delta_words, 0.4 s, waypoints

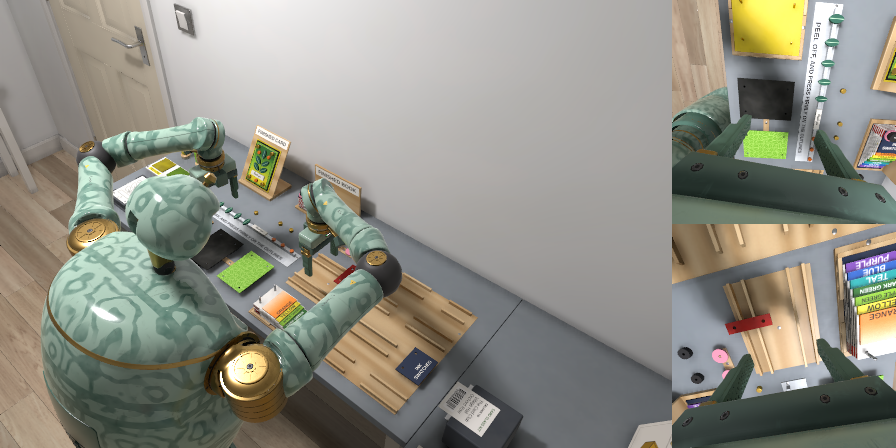R -35 1018 989, 1 100 -1, -66 -1 -75, 88. L -311 936 1132, 0 100 1, 77 -1 64, 88. Base. Camera 1096, 0 67 74, 100 0 0

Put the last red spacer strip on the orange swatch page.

R right 62 down 22 away 13 tipaway 0 L right 0 B500500500
